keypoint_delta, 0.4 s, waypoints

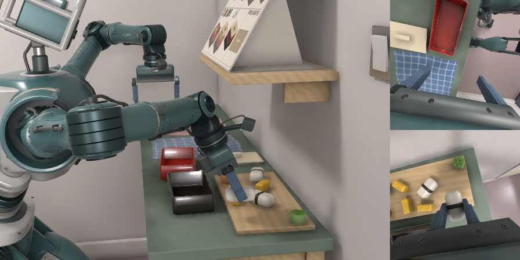R 86 403 1046, 42 91 5, 11 0 -99, 36. L -124 301 1526, 0 100 0, -100 0 -8, 110. Base. Camera 1281, -1 24 97, 100 2 0

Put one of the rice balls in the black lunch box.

R395500599499501495498501504 L500500500 B500500500
